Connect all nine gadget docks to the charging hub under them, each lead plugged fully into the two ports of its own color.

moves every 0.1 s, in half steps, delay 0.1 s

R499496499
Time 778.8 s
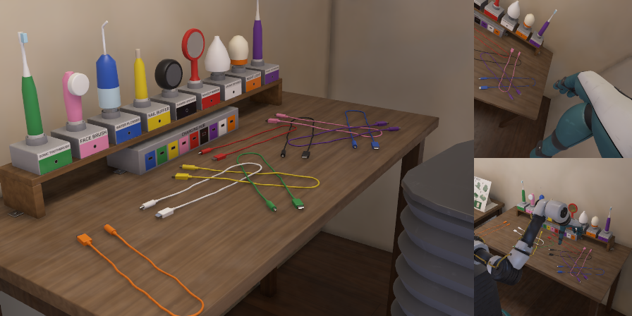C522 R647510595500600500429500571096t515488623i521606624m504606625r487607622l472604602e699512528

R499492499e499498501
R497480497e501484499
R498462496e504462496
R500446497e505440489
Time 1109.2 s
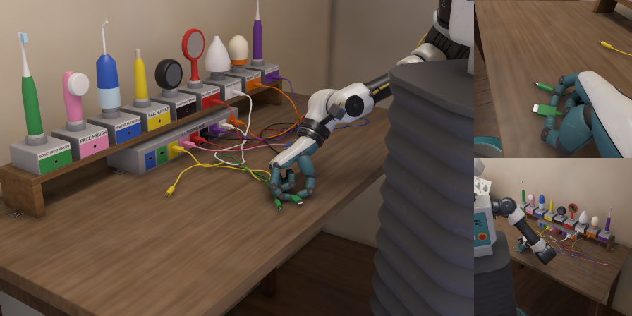C522 R529631519509589455402500480004t519532607i523559608m506544565r490540558l479540553e620559568

R499482496t501521488i499481487r500501499l500501499
R497462499500502500500t502521487i501480486m500501499
R492442507500512500500t502522486i505479485r500501499l500501499
R485436516500526500500r500501499
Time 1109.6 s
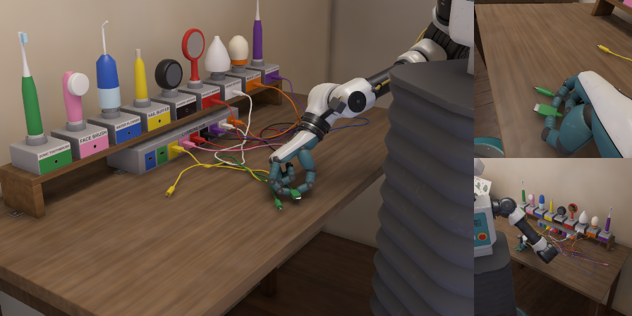C522 R529625520508589455401500483005t519532607i519560608m506545563r490541557l478541552e620555572

R478452527500540500500
R472474534500550500500
R469490537500556500500
R466496536500558500500
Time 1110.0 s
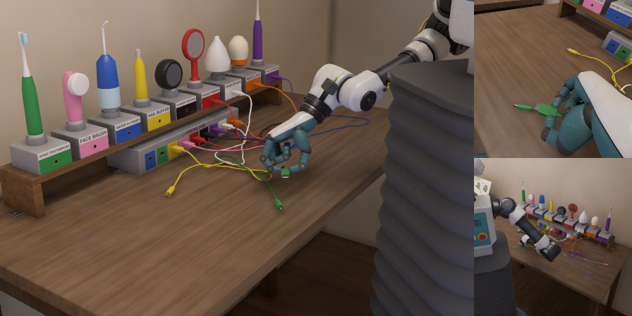C522 R524618526496589455401500510005t519532607i518559608m506545563r490542556l478542551e622552574

R466498536501558502500
R467500538501558502500
R467498538500558500500t500522486i505478485r500501499
R466498536500558500500
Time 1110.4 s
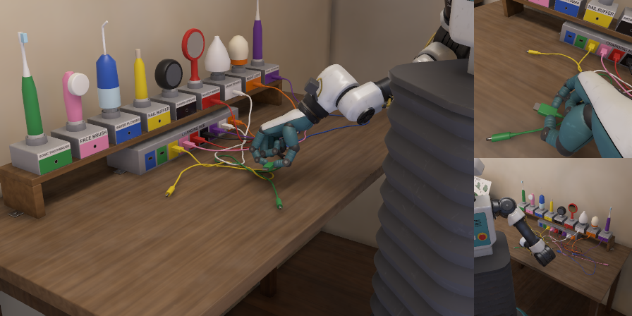C522 R517618534477589460413500549005t519532607i518559608m506545563r490542556l478542551e625558566

R466496536500558500500
R466498536500558500500
R466496534502556499500
R466498534502556499500
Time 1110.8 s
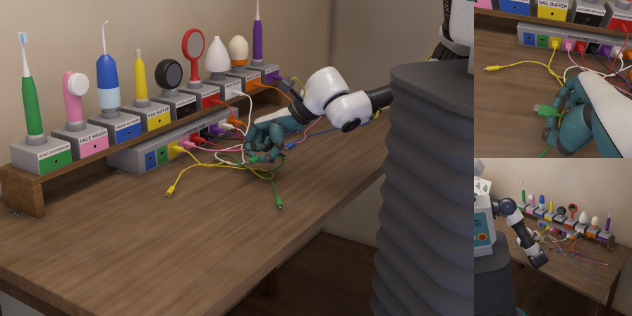C522 R510618543463589472439500579005t518532607i518560609m506545563r490543556l478542551e622567557

R464496535502556499500
R466496534500556500500
R464496535502558499500
R466498534502558499500
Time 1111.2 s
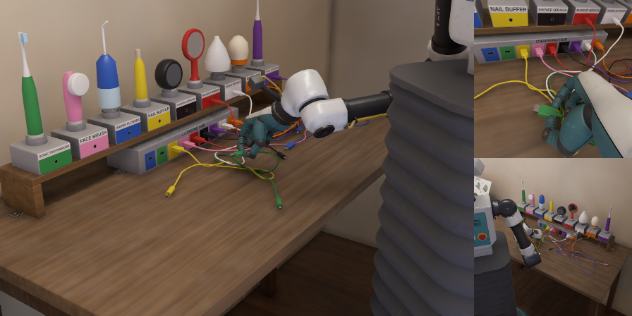C522 R503617551455589488475500597005t518532607i518560609m506545563r490543556l478542551e612575547

R465496532502554499500
R469496531503550501500
R473496525500540500500
R481496518500528500500t500522486i505478484
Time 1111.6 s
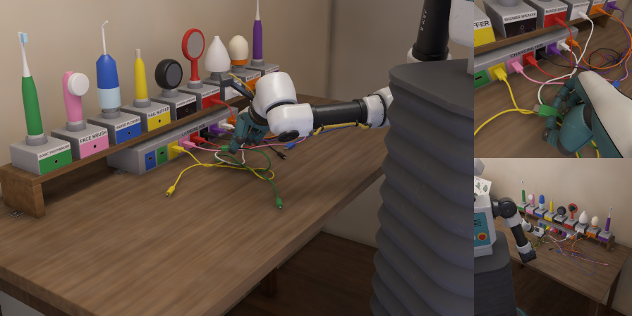C522 R496617559454589506512499599005t517532607i518560609m506545563r490543556l478542551e597580540

R490496508502516499500
hold
hold
hold
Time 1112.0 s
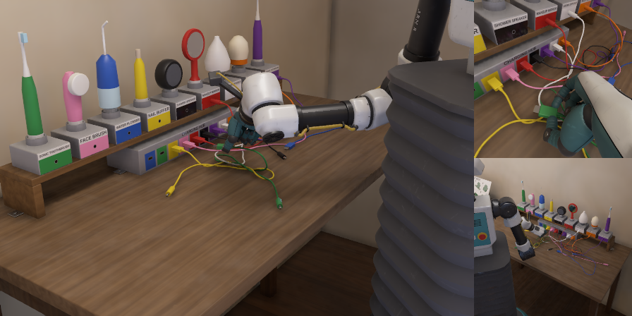C522 R494617560455589511522499598004t515533607i518560609m506545563r490543556l478542551e590580538

hold
R500498500
B503503500
B513510500
R498496494500500500500 B524518499
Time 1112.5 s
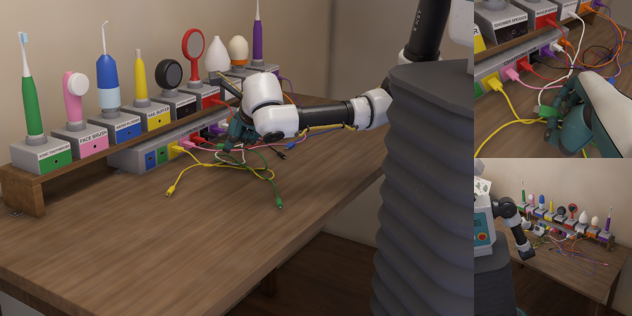C522 R494617560455589510521499598004t515533607i518560609m506545563r490543556l478542551e589580536

B532524499
R492498490 B532525499
B526520500
B513510500
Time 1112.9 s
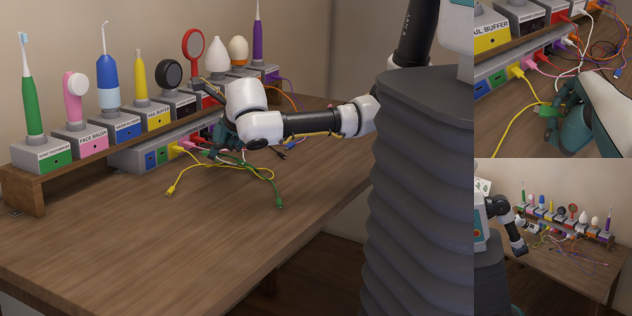C522 R484617548455589511522499598004t515533607i518560609m506545563r490543556l478542551e580580525

hold
hold
hold
hold
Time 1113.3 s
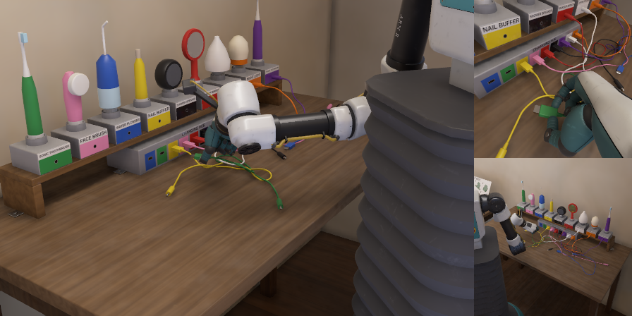C522 R483617547455589510522500598004t515533607i518560609m506545563r490543556l478542551e579580524

hold
hold
hold
hold
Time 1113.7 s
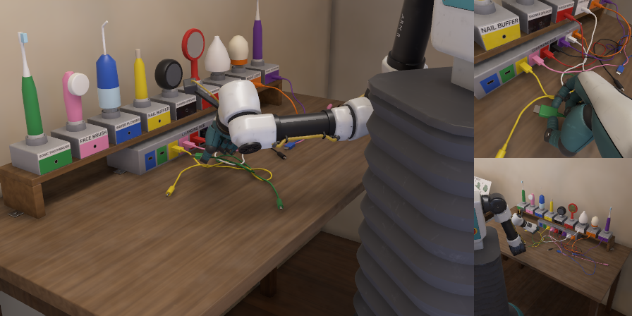C522 R482617545455589511522499598004t515533607i518560609m506545563r490543556l478542551e578580523

hold
hold
hold
hold
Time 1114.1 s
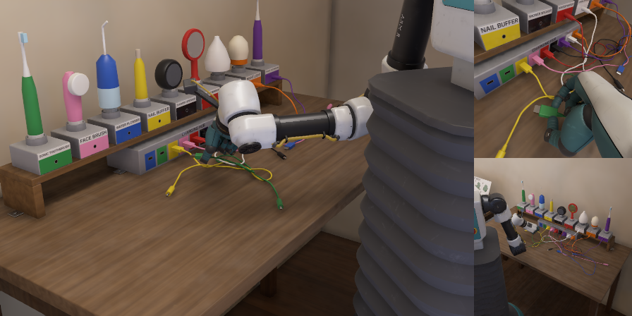C522 R482617546455589511522499598004t515533607i518560609m506545563r490543556l478542551e578580523

R493496505500512500500
R486496514500524500500
R475496524500536500500
R470496528502544499500
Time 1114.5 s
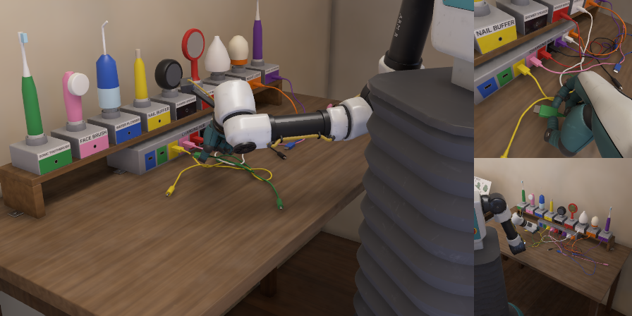C522 R481617547456589514529499596004t515533607i518560609m506545563r490543556l478542551e575580522

R465500532502548499500t502521487i505477483
R463506533500546500500
R461520534500534500500
R461530532500522500500
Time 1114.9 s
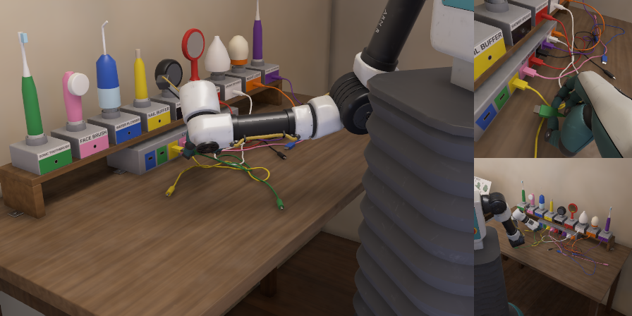C522 R475618554462589527557499582004t514533607i518560609m506545563r490543556l478542551e558578519

R466530528
R472518521
R485506510
hold
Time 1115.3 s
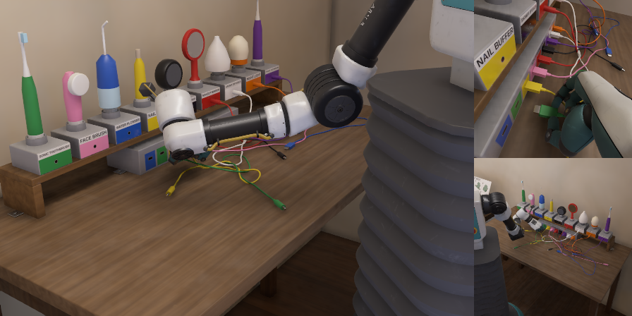C522 R467624561466589531565499576004t513533607i518560609m506545563r490543556l478542551e546573518

hold
hold
hold
hold
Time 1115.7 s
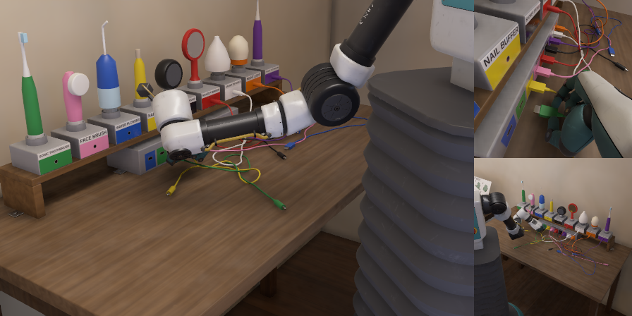C522 R467624561465589531565499576004t513533607i518560609m506545563r490543556l478542551e546573518

hold
R497496503499506498500
R489496506498510494500
R486494507495512493500
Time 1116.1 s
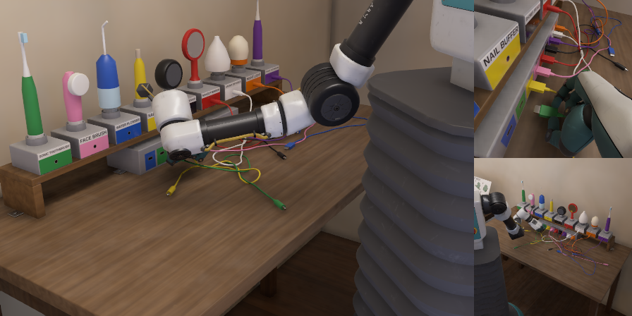C522 R467624561466589531566499575004t513533607i518560609m506545563r490543556l478542551e545573518

R486494507495510491500
R488494507495510493500
R488494507496508495500
R491494505
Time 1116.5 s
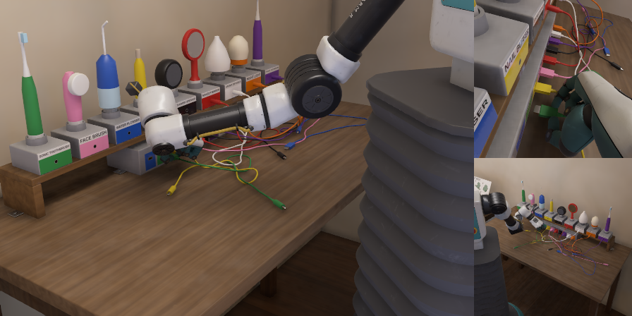C522 R464624563473591530571498570004t513533607i518560609m506545563r490543556l478542551e536568516

R495494504
R497496503
R497496503500500500500
hold
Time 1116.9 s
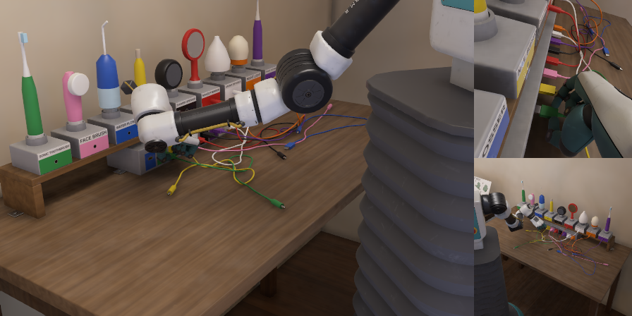C522 R462624564475592530573498569004t513533607i518560609m506545563r490543556l478542551e533566516

hold
R495494504t506523485i506475479
R491494505t507527482i506472476
R489494506t507528481i506472475
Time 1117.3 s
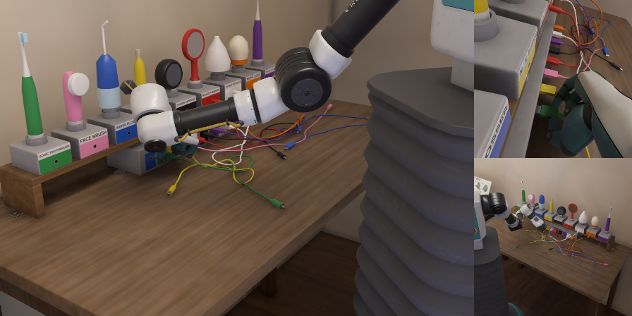C522 R462624564475592530573497569004t512533607i518560609m506545563r490543556l478542551e532565516

R489494506
R490496508
hold
hold
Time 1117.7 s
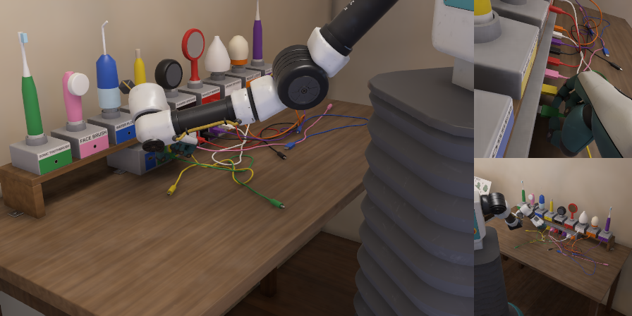C522 R461623564476592530573497568004t512534607i518560609m506545563r490543556l478542551e530564515

R486494509
R483494511
R479494512t510528479i507472477
R481496511
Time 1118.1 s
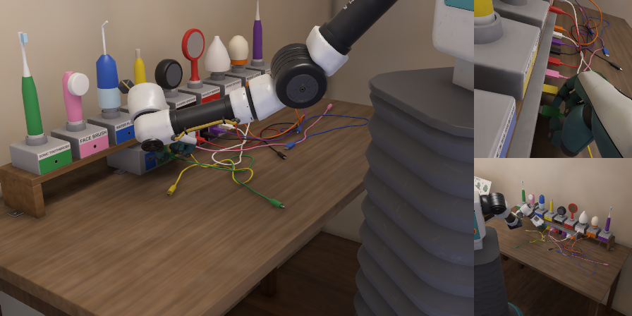C522 R461623565476592530573497568003t511534606i518560609m506545563r490543556l478542551e529563515

hold
hold
Rt508527481
hold
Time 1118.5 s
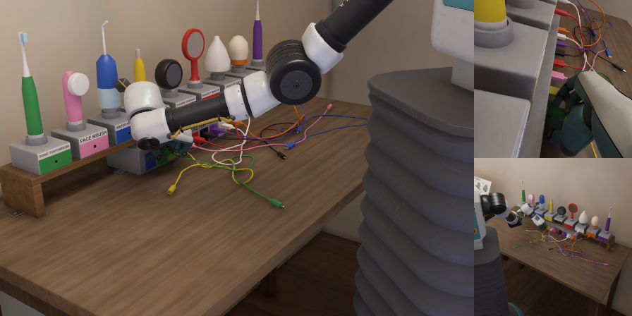C522 R459623566476592530573497568003t513535606i518561609m506545563r490543556l478542551e527562515

hold
R496498501t504515492i503483490
R498498501t501500500i500499500
Rt500498500i499502500
R499498498500500500500t500495502i497505500
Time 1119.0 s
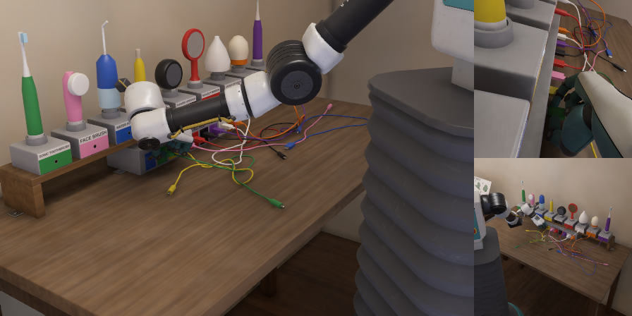C522 R459623566475592530573497568003t512534606i519561609m506545563r490543556l478542551e528562515

R503498497t500495501i499505500
R507498495502500499500t500497500
R514498493501494502500i500503500
R522500490499486503500
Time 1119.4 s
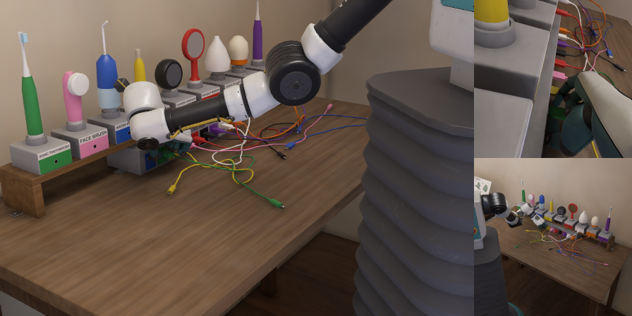C522 R458623566475592531573497569011t512529607i518566609m506545563r490543556l478542551e529563515

R533502485498474505500i499502500
R538502482498468507500
R530502484500476504500
Rt501500500i500499500m500499503r500498502l500499502
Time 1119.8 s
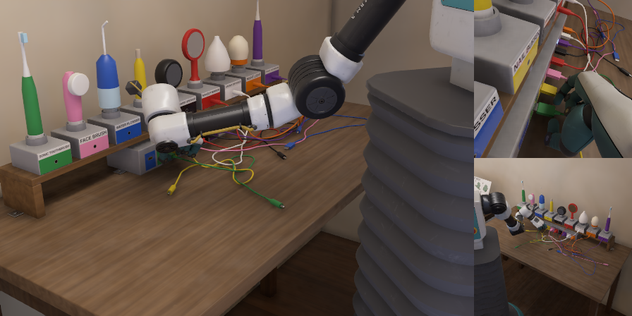C522 R464624563468591525560500580012t512529606i517568609m506545563r490543556l478542551e545572520

Rt503499500i500498499m500499507r500499503l501497503
Rt504499500m500498507r500498507l501498505
Ri500498499m500500506l500499503
R502498499t502500500m500500505l500500502
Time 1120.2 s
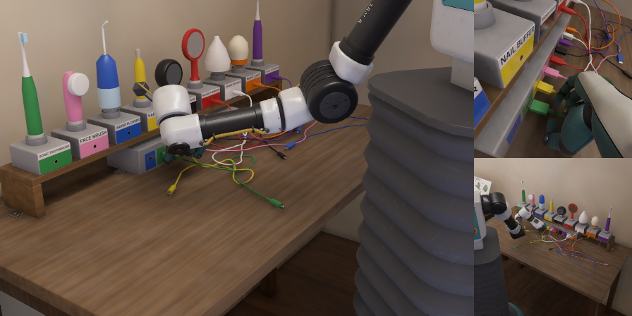C522 R465624562467591524558500581011t515529606i517566608m506543569r490541559l479539554e545572520

R504502500r500500502l500500502
R505504502t501504500i501495500m500500503r500500504l501500504
R505504502t501504500
R503502501t501504500i501495500
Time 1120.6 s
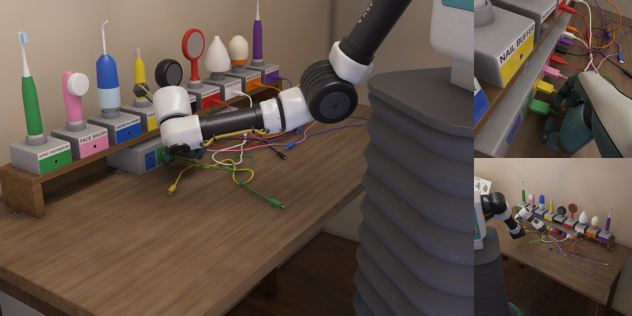C522 R465625563467591524558500581009t517529606i518564608m506543574r490540564l479539557e545572520

Ri500495500
Rt500502500i500495500
R499500498t500498500i501494500
Rt500496500i501494500
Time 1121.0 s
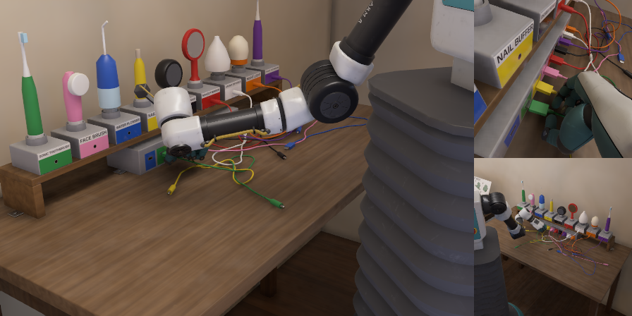C522 R465625563467591524558499581003t518533606i518559608m506543574r490540566l479539560e545572520

R498496501i501494500
R496494501501500502500t500498500i501495499
R494494502i501495498
Ri501495498
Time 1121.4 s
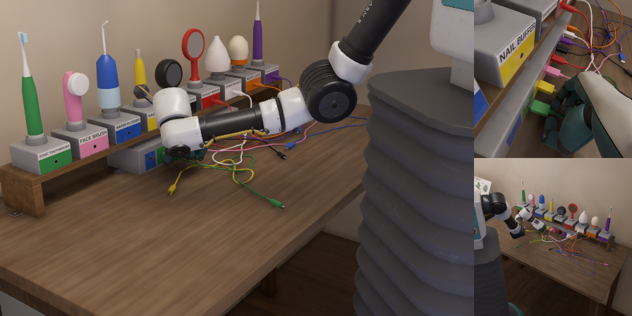C522 R465625563467591524558500581003t518530606i519553609m506543574r490540566l479539560e545572520

R496494501t500502500i500498499
Rt500506498i500496497m500500498r500500498l500500498
Rt501510496i501493495m500500497r500500497l500500497
Rt501510496i502491495m500500497
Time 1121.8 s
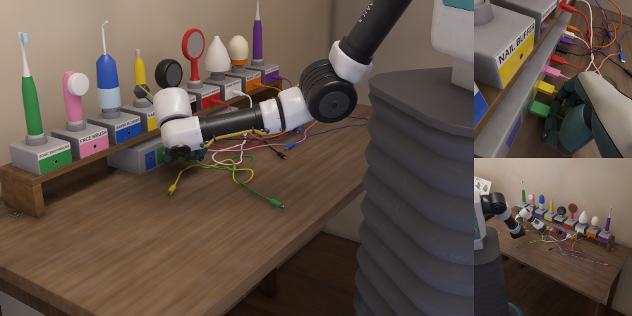C522 R465625564466591524558500581000t517533606i519550607m506543574r490540565l479539559e545572520

Rm500500497r500500497l501500497
Rt501510496i502489494m500500497r500500497
R493494503t502515492i503485490m500500497l501501498
R489494504t502516491i503484488m500500497r500500497l500500498
